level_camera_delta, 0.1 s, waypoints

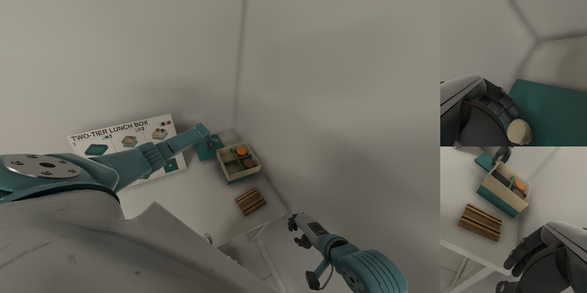R 245 548 106, 0 100 0, -9 0 100, 18, tips 15 30 124, 21 63 125, 4 63 125. L -63 649 599, 0 100 2, -9 2 -100, 44, tips 15 -17 125, 22 -76 126, 4 -77 126. Base. Head 32 48. Camera 1443, 0 75 67, 100 0 0

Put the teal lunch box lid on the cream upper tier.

R500500500500500500501t500499500i500501500m500500500 L500499500t500500500i500501500m500501500 B500500500 E495501
